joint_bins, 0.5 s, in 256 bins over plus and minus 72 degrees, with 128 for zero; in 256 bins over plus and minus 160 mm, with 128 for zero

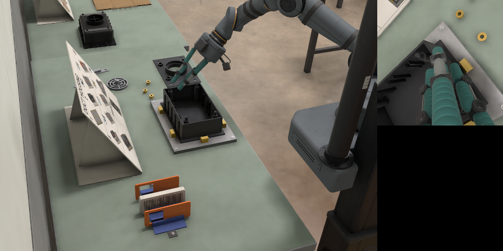R joints 35 -69 60 70 47 46 -110, 573 372 95, 0 67 -75, 100 -1 -1, 28. Torso joints 828. Base. Camera -761 830 998, 74 -28 -61, -33 -94 2

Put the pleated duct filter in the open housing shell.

131 112 107 145 128 120 144 84 128 128 128 128
